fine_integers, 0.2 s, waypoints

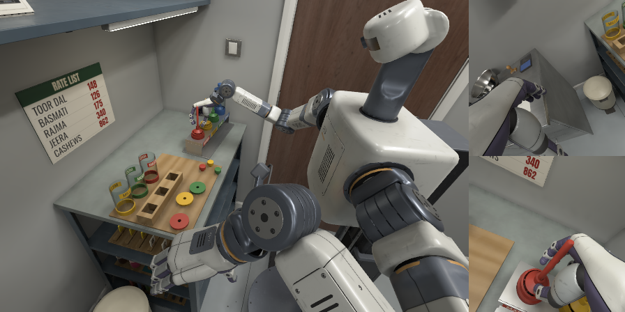R 572 -480 1016, 14 22 -97, 96 -26 8, 32, tips 15 23 124, 24 70 125, 6 70 126, -10 39 64, -22 39 57. L 400 310 1185, 0 0 -100, -100 0 0, 96, tips 15 12 123, 21 -106 124, 4 -106 125, -13 -107 122, -28 -104 102. Base. Camera 350 499 1589, 2 -79 -61, -99 -9 7
57193,-48049,101585,-23988,-18529,-3778,3165,1528,2327,12437,2407,6977,12547,613,7006,12556,-1010,3926,6403,-2176,3938,5711,40002,30995,118499,22227,-22199,1,9600,1504,1197,12309,2111,-10565,12424,395,-10618,12530,-1256,-10691,12154,-2816,-10436,10223,0,0,0

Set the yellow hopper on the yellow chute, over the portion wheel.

57200,-48061,105718,-23994,-18525,-3774,3165,1497,2248,12441,2405,6970,12549,612,6998,12559,-1010,3951,6549,-2165,3941,5803,39993,31011,118496,22225,-22202,10,9600,1502,1195,12310,2112,-10563,12425,395,-10616,12531,-1257,-10692,12153,-2817,-10435,10223,-6,-7,-2
